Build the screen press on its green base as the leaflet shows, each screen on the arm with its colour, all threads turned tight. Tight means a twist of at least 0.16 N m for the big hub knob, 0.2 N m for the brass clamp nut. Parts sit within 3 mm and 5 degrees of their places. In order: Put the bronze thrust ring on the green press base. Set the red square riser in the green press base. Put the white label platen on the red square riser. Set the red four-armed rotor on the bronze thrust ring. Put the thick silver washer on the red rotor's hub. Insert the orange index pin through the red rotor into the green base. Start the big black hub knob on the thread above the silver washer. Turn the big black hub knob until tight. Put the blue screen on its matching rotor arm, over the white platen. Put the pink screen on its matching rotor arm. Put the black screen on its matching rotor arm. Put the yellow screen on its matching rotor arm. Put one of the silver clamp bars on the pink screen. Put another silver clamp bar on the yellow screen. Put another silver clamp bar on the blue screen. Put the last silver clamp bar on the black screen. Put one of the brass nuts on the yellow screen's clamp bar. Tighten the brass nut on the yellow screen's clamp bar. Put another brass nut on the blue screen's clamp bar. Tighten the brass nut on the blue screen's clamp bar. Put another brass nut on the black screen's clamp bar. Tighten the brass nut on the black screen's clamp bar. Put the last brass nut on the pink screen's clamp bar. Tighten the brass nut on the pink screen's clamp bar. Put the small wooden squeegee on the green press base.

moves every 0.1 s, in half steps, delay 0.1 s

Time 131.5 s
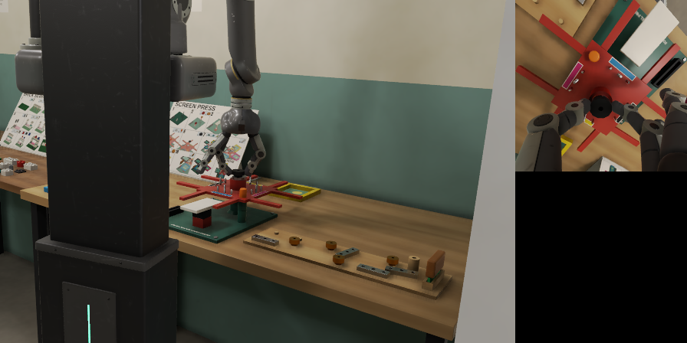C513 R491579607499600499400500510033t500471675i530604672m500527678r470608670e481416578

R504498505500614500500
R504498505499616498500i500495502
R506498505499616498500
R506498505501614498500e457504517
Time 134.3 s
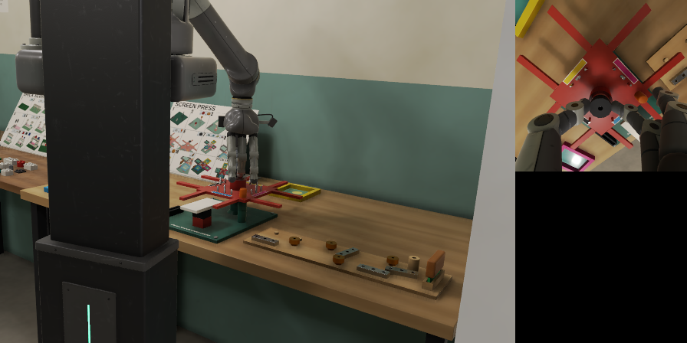C513 R492579607500600500512500401033t500470676i530596676m500526677r470608670e429435593

R500500500500498500500
hold
hold
hold
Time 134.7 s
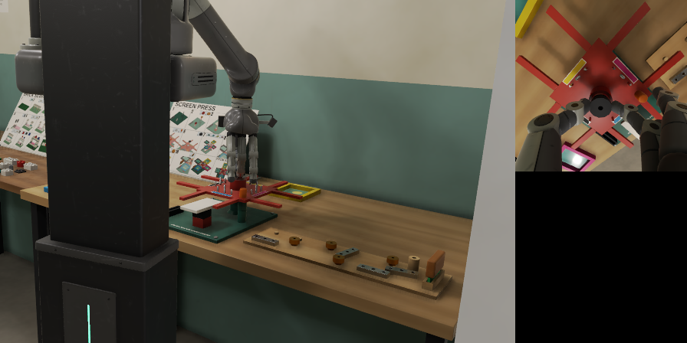C513 R492579607500600500512500401033t500471676i530596676m500527677r470608670e429435593

hold
R499498498502528499500t500515495i500499501m500480494r500499500
R499498498502556499500t500510497i500498501m500488497
R499498498500564500500t500511496m500486496r500498501
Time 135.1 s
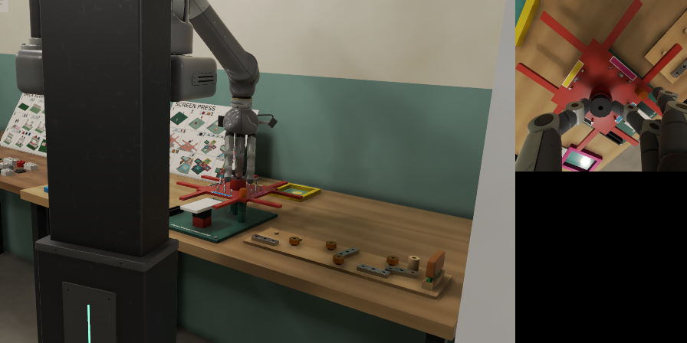C513 R492579607500600500497500400032t500471676i530595676m500526677r470607671e428435593

R499498498500564500500t500512496i500499500m500485495r500494503
R499500498500566500500t500514496m500483495
R501500498500566500500t500511497m500486496r500497502
R499500498500568500500t500504499m500495499r500503499
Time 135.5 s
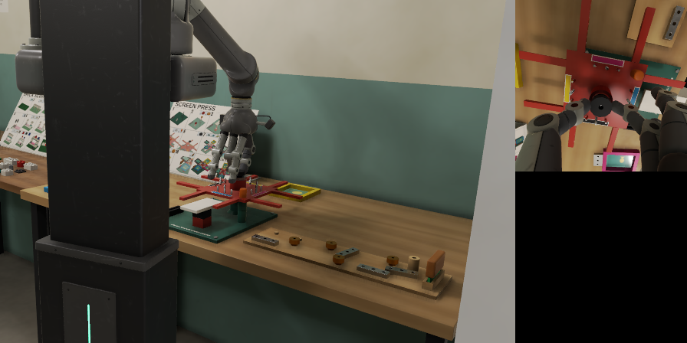C513 R492579607501600500451500413033t500470676i530594677m500527678r470602673e423439593

R495500504500562500500t500499500m500501500r500504498
R493500506500538500500t500497500m500502500
R497500503500514500500t500496500m500502500
Rt500495500m500503500
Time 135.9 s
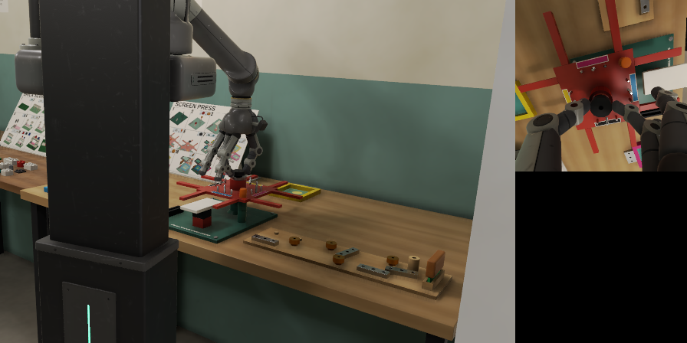C513 R491579607501600499423500436036t500469676i530594676m500529678r470605672e420442594

Rt500494500i500514493m500506500r500510493
Ri500520489r500512491
Rr500513491
R500500500i500515489r500510492
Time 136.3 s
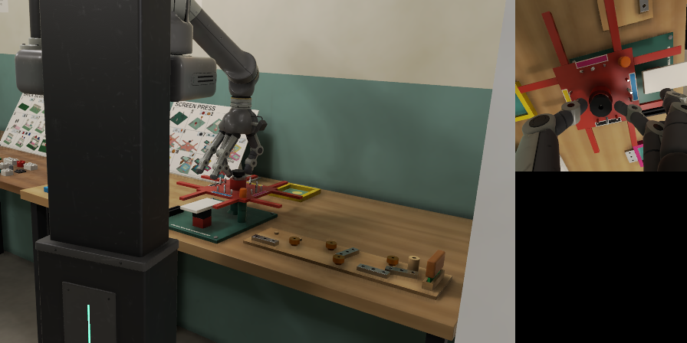C513 R491579607501600500423500437047t500463676i530609669m500534678r470615665e420442594

Ri500512491r500507494
Ri500510492r500505496
R500486500e494494495
R500470500e491482490
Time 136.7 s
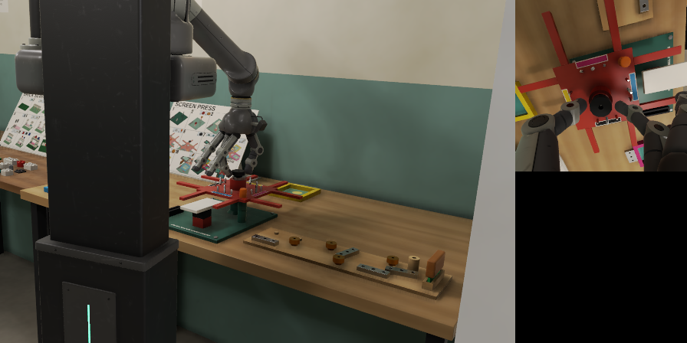C513 R491578607501600500423500437049t500463676i530623658m500535678r470624657e420442594

R500464500e495476489
R500470500e497478490
R502482499e500488494
Re497496497
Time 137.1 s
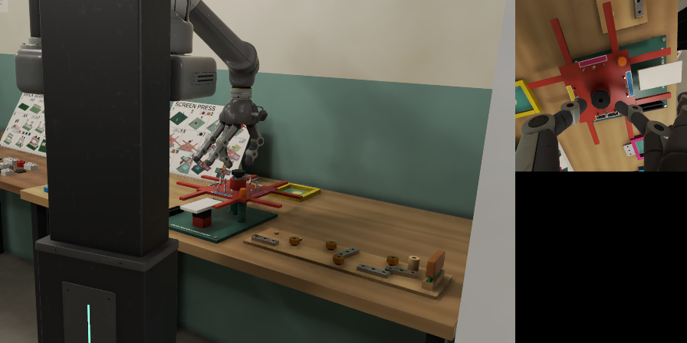C513 R491572607501600500423500436049t500463676i530624657m500535678r470625657e418438591

hold
hold
R500500500t500498501i500500501m500502501r500499501
Rt500487504i500493506m500513503r500493506
Rt500468505i500481514m500529504r500483513
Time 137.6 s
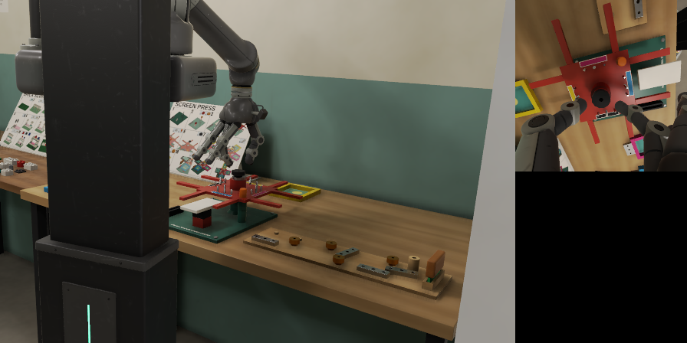C513 R491571607501600500423500437049t500462676i530625657m500535678r470625657e418437591

Rt500456501i500474517m500546500r500472517
Rt500461498i500482511m500542497r500473515
Rt500475496
Rt500485496
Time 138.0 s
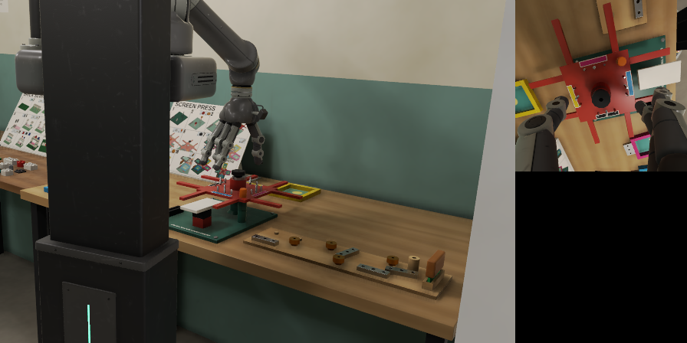C513 R491571607501600500423500437134t500422680i530595678m500580681r470598675e418437591

Rt500491497
Rt500495498m500501499
R490494503500496500500t500503499i500496498m500496499r500495500
R468478511500486500500
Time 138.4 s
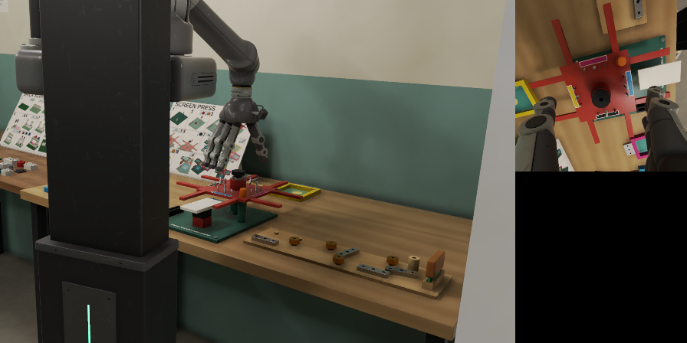C513 R491571607501600500423500437152t500408676i530590680m500590679r470591678e418437591

R443474521500476500500m500496499r500496499
R417492530500466500500t500503499m500495500r500496500
R402512537500462500500t500503499i500498499r500496500
R399520540500460500500t500503499i500496499
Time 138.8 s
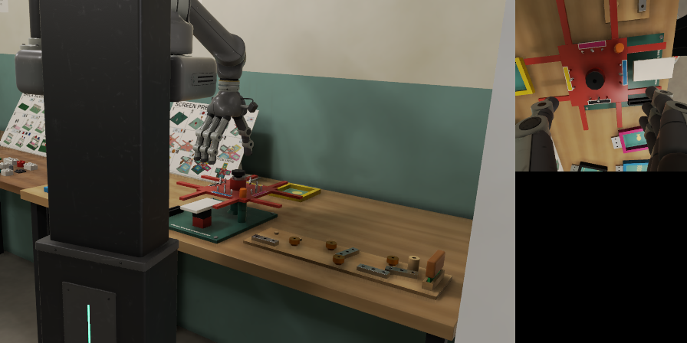C513 R479568611501600500435500424147t500413676i530585679m500584678r470584678e410433585

R400520537501460502500t500501500i500501500r500499500
R400522537501462502500t500505502i500499501m500496501r500497501
R399522538500462500500t500501501i500499500m500499500r500499500
R399522538500460500500t500507502i500494501m500497501r500497501
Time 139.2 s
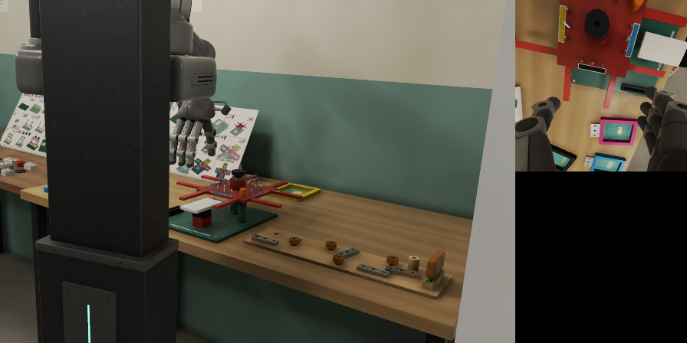C513 R457572620500600500461500408141t500416676i530584678m500581678r470581678e399434579

R400522537501460502500t500512502i500492501m500494501r500494501e458518479
R402522537501462502500t500499499i500500499m500502499r500501499
R400522537501462502500t500495498r500503499
R399520538502460499500i500504499
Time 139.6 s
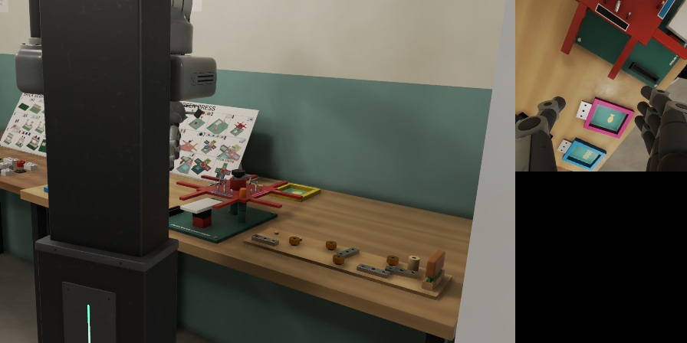C513 R434577628500600500490500400130t500424678i530577679m500577679r470577679e390438574

R399520538502460499500m500502500
R400522537501462502500
R400522537501462502500
R401522539501462502500
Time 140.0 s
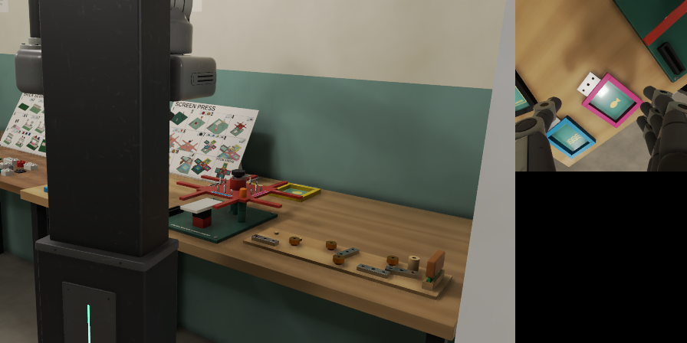C513 R412582636500600500521500402141t500417676i530581678m500582678r470580678e383444571

R399520538501460502500
R400520537502460501500
R403522539502462501500
R400522537501462502500
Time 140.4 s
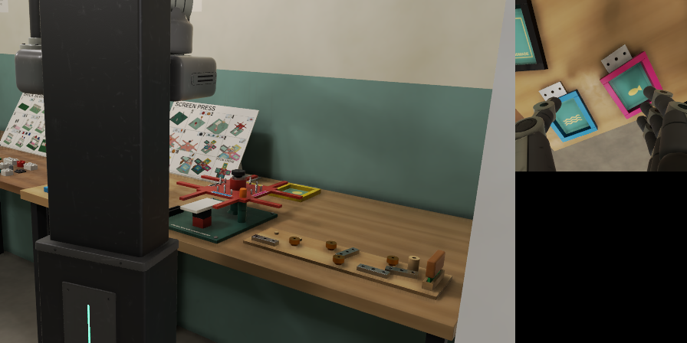C513 R389587644500600500550500413141t500417676i530581678m500581678r470581678e379453570

R400524537501462502500
R404528536502462501500
R422534531502466501500
R452540520501476502500
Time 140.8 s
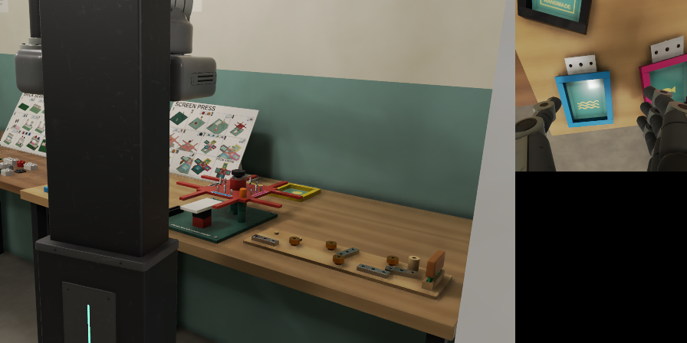C513 R367593652500600499573499432141t500417676i530581678m500581678r470581678e379466573

R480536510501488502500
R495520504
hold
hold
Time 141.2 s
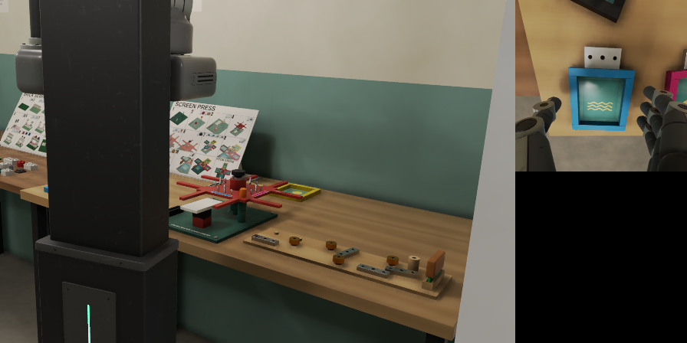C513 R360600655500600499581499441141t500417676i530581678m500581678r470581678e381476575

hold
R504520501502498501500
R504540501
R504542501
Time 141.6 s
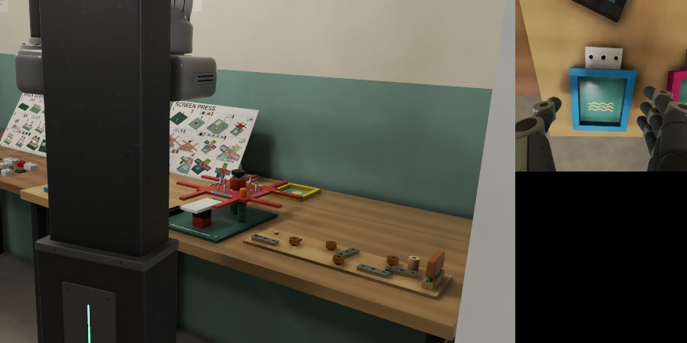C513 R360601655500600500581500441141t500417676i530581678m500581678r470581678e381477575

R502532501
R502518499
hold
hold
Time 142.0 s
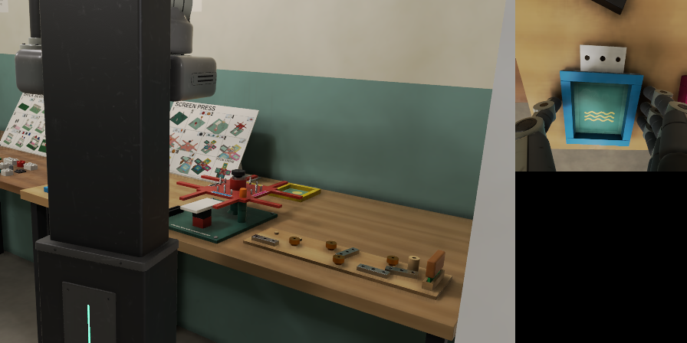C513 R361609655500600500581500441141t500417676i530581678m500581678r470581678e382483576

Rt500505500i500496500m500496500r500496500
Rt500506500i500489500m500489500r500490500
hold
Ri500496500m500496500r500496500
Rt500501501r500501500
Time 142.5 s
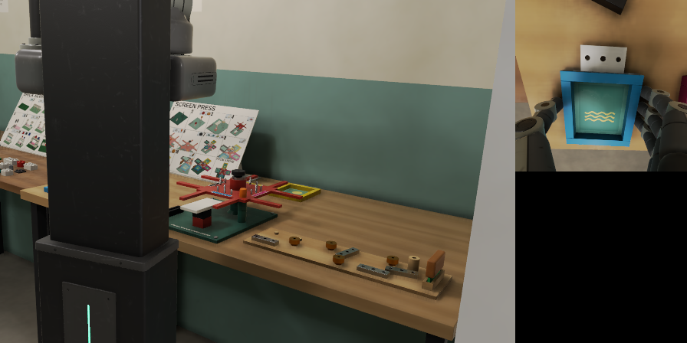C513 R361609655499600500581501441128t500422676i530573678m500573678r470573678e382483576

Rt500510503i500496501m500496501r500497501
Rt500519503i500491501m500492501r500491501
Rt500520503i500490502m500490502r500489502
Rt500522502i500487501m500487501r500487501
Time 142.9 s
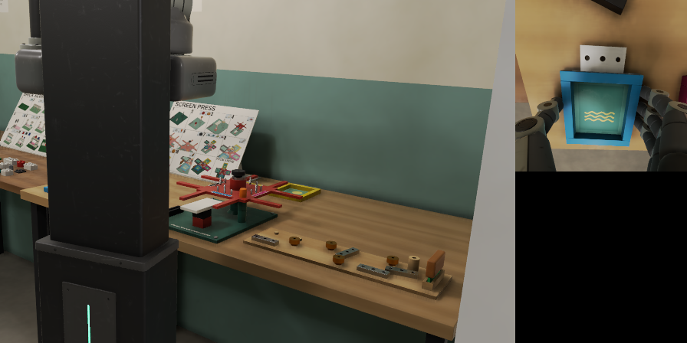C513 R361609655499600501581501441125t500424677i530572678m500572678r470572678e382483576

R500496500
R500490500
R500484500e491492492
R500478500
R500476500
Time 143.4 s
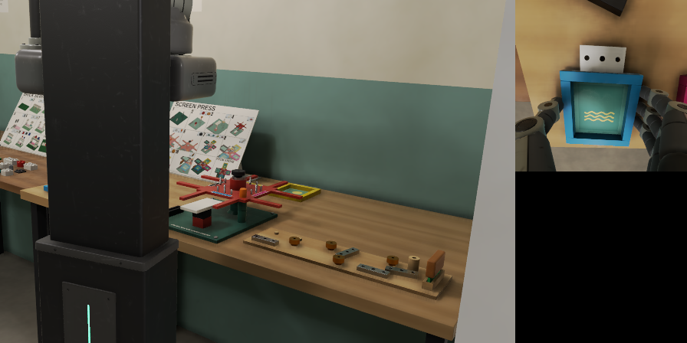C513 R361607655499600500581501441124t500423677i530571678m500571678r470571678e381482576

R500474500
hold
hold
R500498500
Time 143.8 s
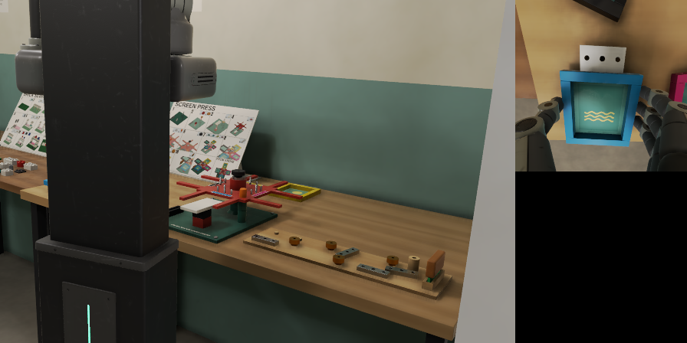C513 R361603655499600501581501441124t500423677i530571678m500571678r470571678e380478575

hold
hold
hold
R518474489
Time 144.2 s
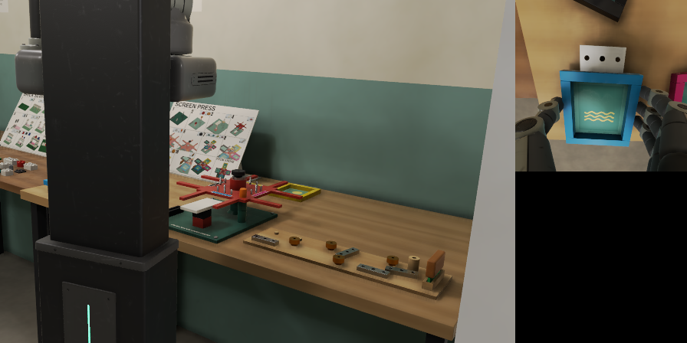C513 R361602655499600500581501441124t500423677i530571678m500571678r470571678e380478575

R538452472
R560452456
R577468442t500521502i500489501m500489501r500489501
R585476440499498498500
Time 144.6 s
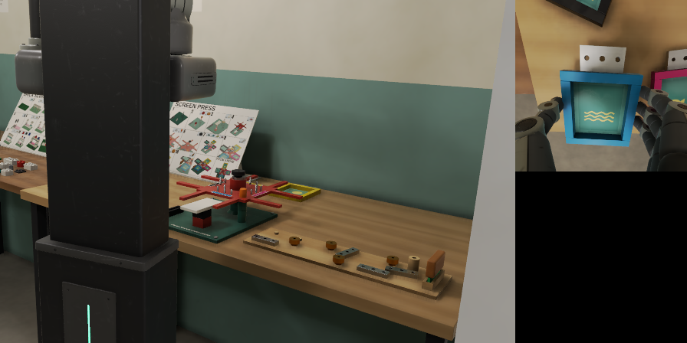C513 R369595649499600501581501441124t500423677i530571678m500571678r470571678e378465572

R586480438
R586480438
R586482438
R587482439
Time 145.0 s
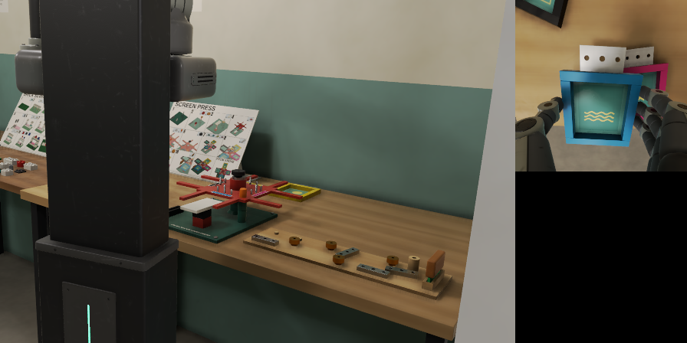C513 R388591636499600502582502442124t500423676i530571678m500571678r470571678e381447570

R586482438498498501500t500520502i500490501m500490501r500490501
R586480438e543448511
R587480439498500499500t500519502e545452510
R586482438e554452514
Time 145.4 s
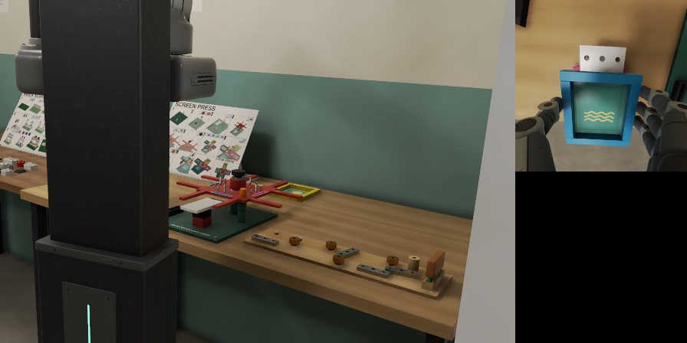C513 R407587623499600501582502443125t500423676i530571678m500571678r470571678e390434572

R586482438e563454517
R587482439e572456519
R587482439498498501500e580458518
R586482438
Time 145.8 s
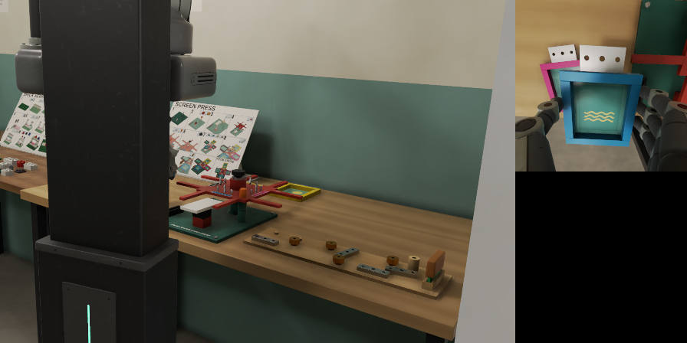C513 R426583609499600501582501443125t500423676i530571678m500571678r470571678e405423576

R584482438
R586482438
R586482438e595470504
R586482438e570478498
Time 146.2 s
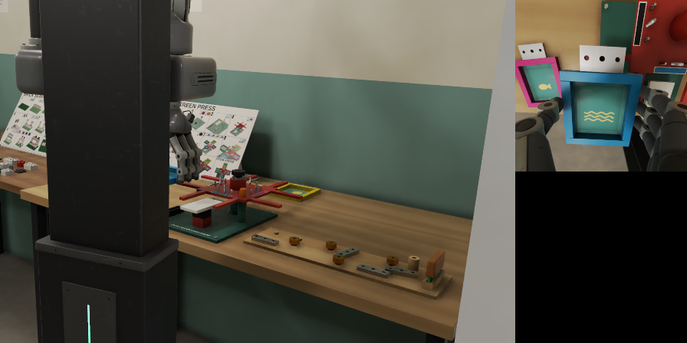C513 R445579596499600501583501444125t500423676i530571678m500571678r470571678e427414580

R584484436
R582490437500498500500
R577498442
R555516459
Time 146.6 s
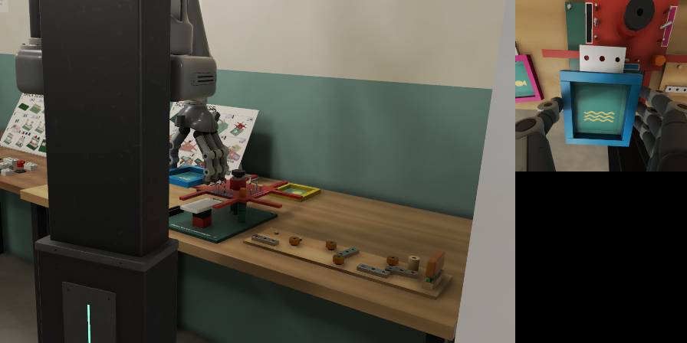C513 R464576583499600501583502444125t500423676i530571678m500571678r470571678e440411580

R529528479
R510520493
R502506499
R500500500499500498500
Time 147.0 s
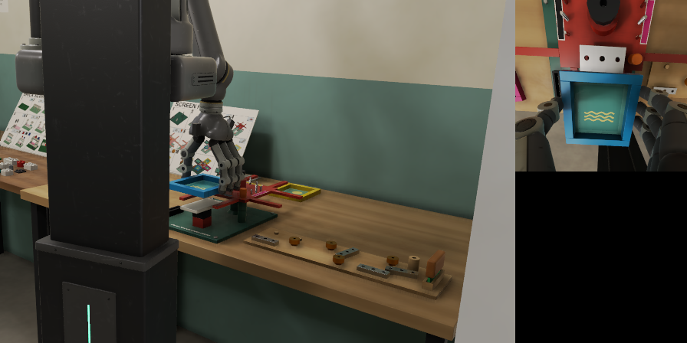C513 R472580577498600501583502444125t500423676i530571678m500571678r470571678e441417585

hold
hold
hold
R499498498
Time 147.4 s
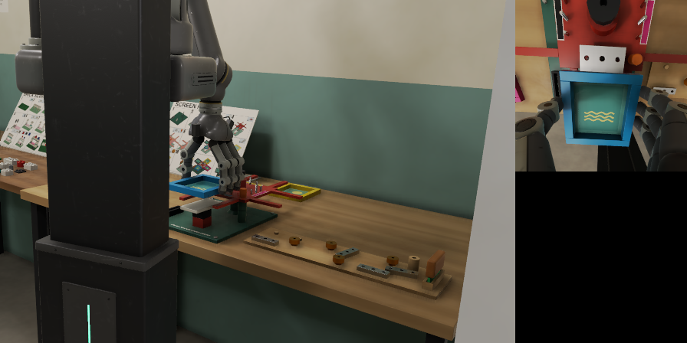C513 R472580577499600500583501444125t500423676i530571678m500571678r470571678e440418585

R499500498
R498504501501498502500
R498508501
R500510500
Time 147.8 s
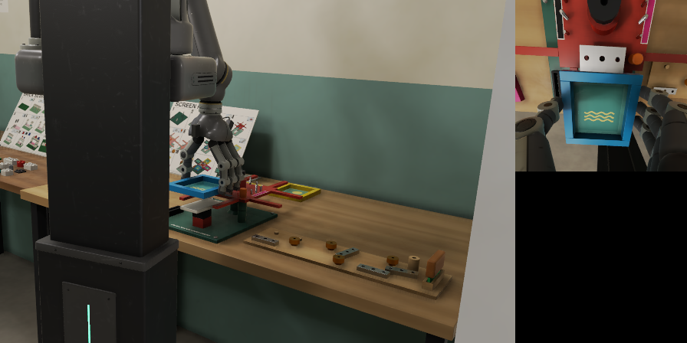C513 R472580577499600501583501445125t500423676i530571678m500571678r470571678e440418586

R500510500
R500508500
R500510500
R500510500
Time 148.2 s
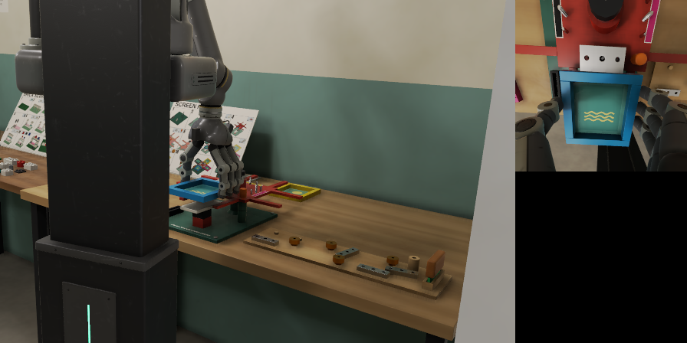C513 R472583577499600501583502445125t500423676i530571678m500571678r470571678e440421588

R500510500
R499510498
R499510498
R500508500
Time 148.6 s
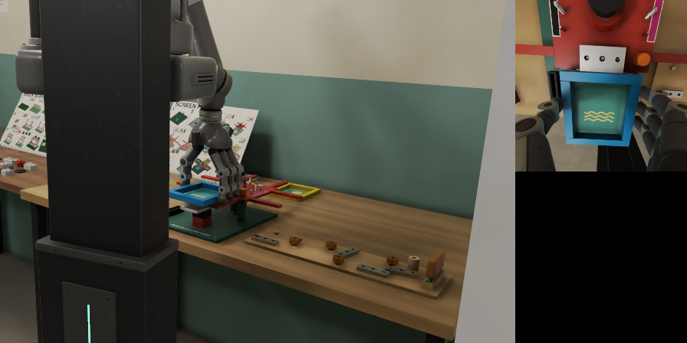C513 R472585577499600501583502445125t500423676i530571678m500571678r470571678e438425590

R500508500
R500510500
R500508500
hold
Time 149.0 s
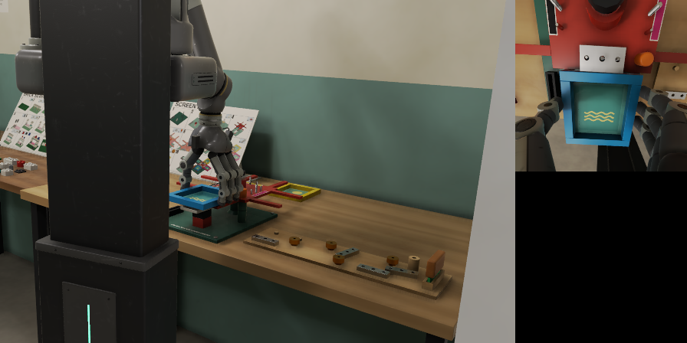C513 R472588577499600501583502445125t500423676i530571678m500571678r470571678e438427591

hold
R500500500t500513502i500493501m500493501r500493501
Rt500505501i500498500m500498500r500498500
Rt500499500i500501500m500501500r500501500
Rt500498500i500502500m500502500r500502500
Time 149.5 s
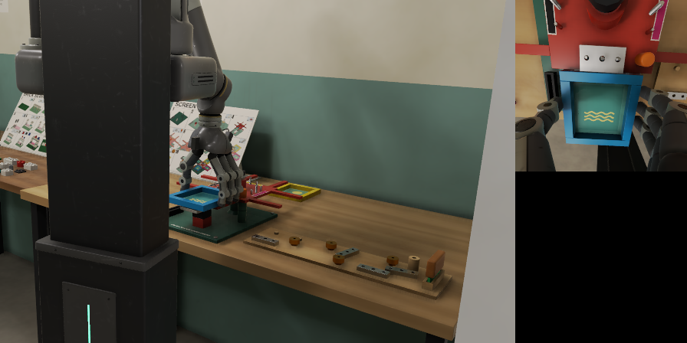C513 R472588577499600501583501445127t500422676i530572678m500572678r470572678e437428591

Rt500497500i500503500m500503500r500503500
Rt500496500i500504500m500504500r500504500
Rt500497500i500505500m500505500r500505500
Rt500499500i500504500m500504500r500504500
Rt500501500
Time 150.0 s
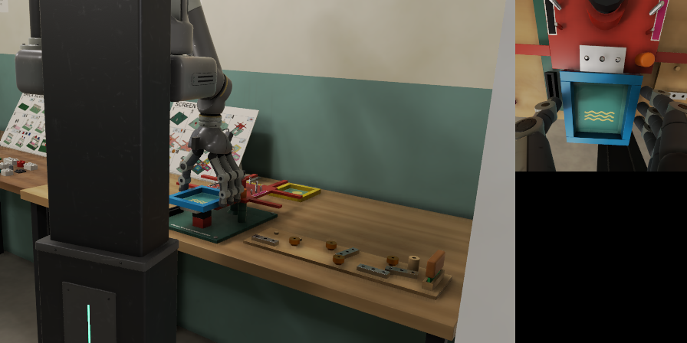C513 R472588577499600501583502445137t500417676i530577678m500577678r470577678e437428591

hold
R500496500t500499500i500503500m500503500r500503500
R497468503
R490442507
R462452528500498500500
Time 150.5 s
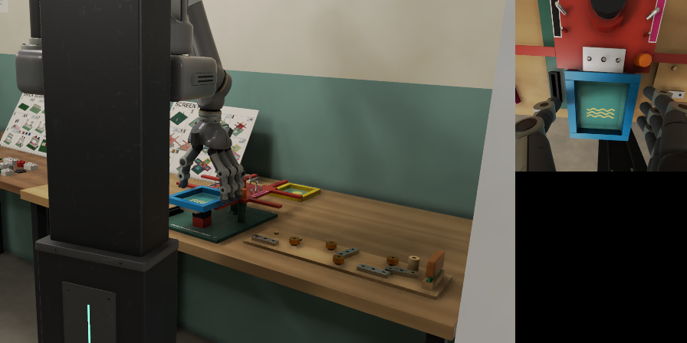C513 R471583578499600501583502445141t500417676i530581678m500581678r470581678e438424589

R433478549500496500500
R418494563499494498500
R418502563
R423502558500496500500e471498494
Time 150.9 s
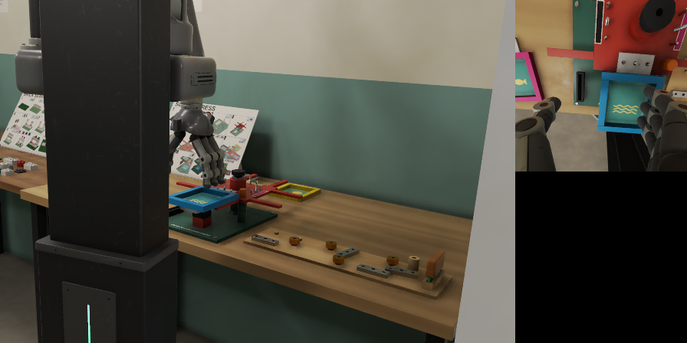C513 R456579588499600501585501447141t500417676i530581678m500581678r470581678e436414582

R428502554e433510492
R425502557500498500500e404520486
R419504559500496500500
R420502561500496500500
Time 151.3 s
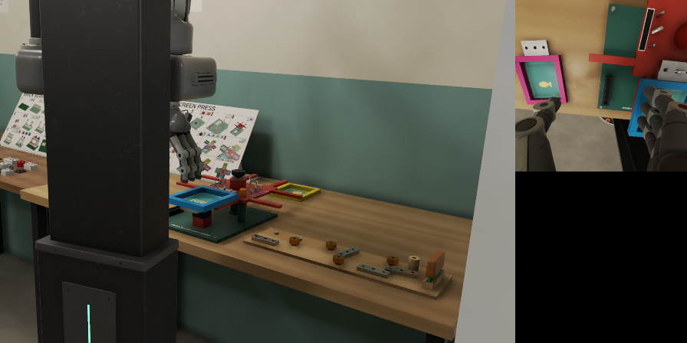C513 R439579601500600501586501450141t500417676i530581678m500581678r470581678e422415579

R422502560500496500500
R418504561500496500500
R418506563500496500500
R422514560500496500500
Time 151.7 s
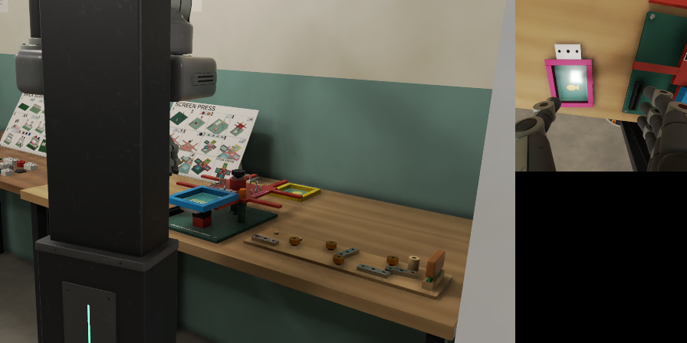C513 R421580614500600500588500452141t500417676i530581678m500581678r470581678e402423574

R425526557502496499500
R441550546502496501500
R460574528501496502500
R483574513
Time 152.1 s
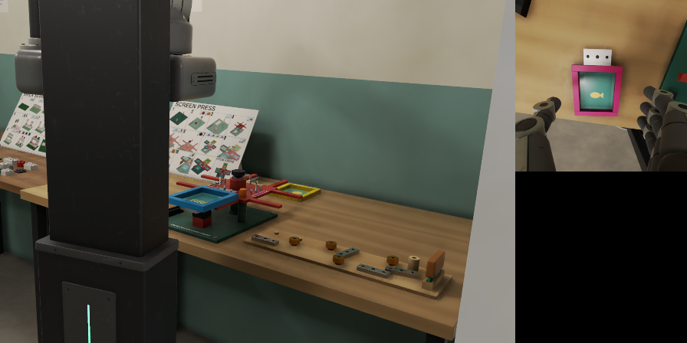C513 R406589625500600499589500455141t500417676i530581678m500581678r470581678e391435573

R497558505502498501500
R502534499
hold
hold
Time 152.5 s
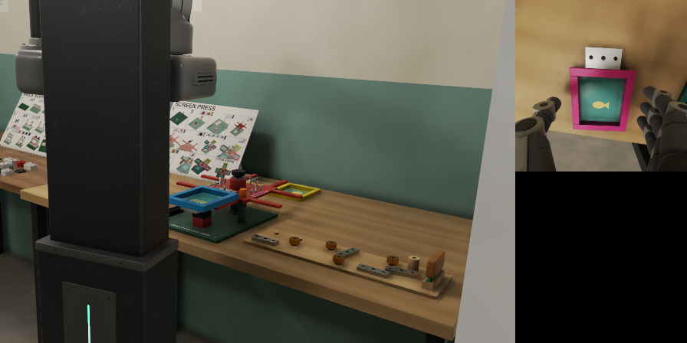C513 R405600626500600500590500456141t500417676i530581678m500581678r470581678e390445578

hold
hold
R502522499
R502542501499500498500
